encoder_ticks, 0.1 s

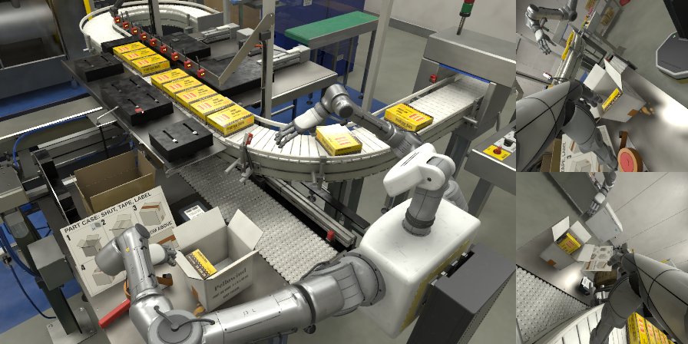R joints 59 55 -26 111 86 -78 -25, 667 -184 508, 34 0 -94, 17 98 7, 104, tips 6 -34 119, 25 136 118, 7 136 119, -11 136 115. L joints 40 94 -42 97 132 -62 -93, 567 501 360, 34 0 -94, 0 100 0, 104, tips 9 10 133, 25 -112 135, 6 -113 135, -11 -113 131. Torso joints 764. Base. Camera -224 735 1362, 61 -49 -62, -62 -78 1
2720,2672,1754,3308,3029,1158,1758,104,6,-34,119,25,136,118,7,136,119,-11,136,115,2501,3116,1574,3148,3547,1344,993,104,9,10,133,25,-112,135,6,-113,135,-11,-113,131,764,0,0,2048

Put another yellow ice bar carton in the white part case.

2673,2747,1803,3314,3074,1146,1714,104,6,-35,118,25,136,118,7,137,119,-11,137,114,2501,3116,1574,3148,3546,1344,993,104,9,10,133,25,-112,135,7,-113,135,-11,-113,131,764,0,0,2048
